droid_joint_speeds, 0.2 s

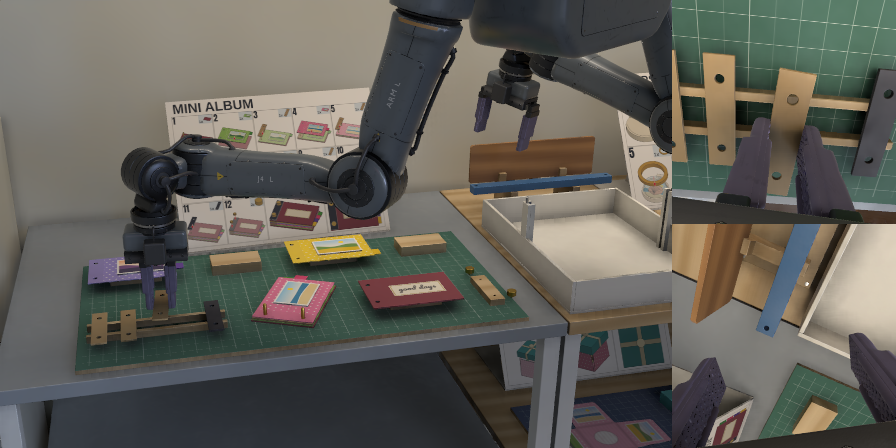R joints -31 -3 4 142 2 -101 -97, 278 -262 193, 18 0 -98, -98 0 -18, 94. L joints 8 9 20 82 62 -96 58, 390 493 62, 0 0 -100, -62 -79 -1, 23. Torso joints 662. Base. Camera -705 1205 702, 65 -66 -37, -71 -70 -1

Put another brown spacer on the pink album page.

[0.01, 0.00, 0.00, 0.00, 0.00, 0.00, 0.00, 0.00, -0.49, -0.06, -0.19, 0.64, -0.39, -0.17, -0.68, 0.82, 0.000, 0.000, 0.000, 0.00]
